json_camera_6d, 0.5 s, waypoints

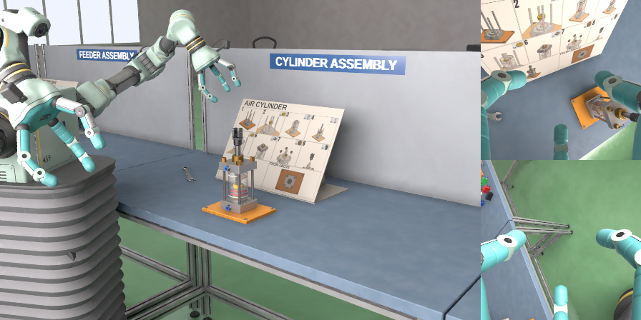R -254 2 818, 63 77 -6, -68 59 43, 86, tips 0 -51 147, 45 25 147, -45 25 147. L -46 -222 1639, 56 81 18, 70 -35 -62, 83, tips 0 50 147, 43 -25 147, -43 -24 147. Base. Camera 504, -2 -97 -24
{"right": {"position": [-0.254, 0.002, 0.818], "rotation": [-0.368, 0.233, -0.900, -0.684, 0.588, 0.432], "gripper": 0.086, "thumb": [0.000, -0.051, 0.147], "index": [0.045, 0.025, 0.147], "middle": [-0.045, 0.025, 0.147]}, "left": {"position": [-0.046, -0.222, 1.639], "rotation": [0.445, -0.472, 0.761, 0.701, -0.346, -0.624], "gripper": 0.083, "thumb": [0.000, 0.050, 0.147], "index": [0.043, -0.025, 0.147], "middle": [-0.043, -0.024, 0.147]}, "base": [0.000, 0.000, 0.000]}

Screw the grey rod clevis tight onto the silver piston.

{"right": {"position": [-0.254, 0.001, 0.819], "rotation": [-0.369, 0.232, -0.900, -0.685, 0.587, 0.432], "gripper": 0.086, "thumb": [0.000, -0.051, 0.147], "index": [0.045, 0.025, 0.147], "middle": [-0.045, 0.025, 0.147]}, "left": {"position": [-0.059, -0.233, 1.730], "rotation": [0.034, -0.243, 0.969, 0.732, -0.655, -0.190], "gripper": 0.084, "thumb": [0.000, 0.049, 0.147], "index": [0.043, -0.025, 0.146], "middle": [-0.042, -0.024, 0.147]}, "base": [0.000, 0.000, 0.000]}
